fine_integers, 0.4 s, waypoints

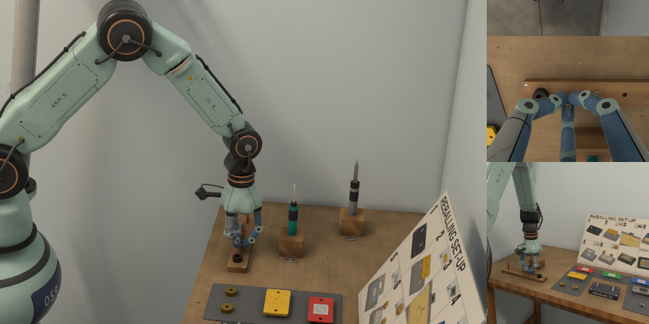R 435 176 841, 0 0 -100, 47 88 0, 3, tips 0 -8 146, 8 4 146, -10 6 147. Base. Camera 653 -1252 1696, -14 90 -41, 99 16 2
43512,17582,84069,7560,30469,-34,315,0,-829,14619,828,446,14635,-955,552,14670,0,0,0

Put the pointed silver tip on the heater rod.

46818,18946,96955,7558,30469,-34,0,0,-429,14389,236,267,14326,-290,200,14298,-4,1,0
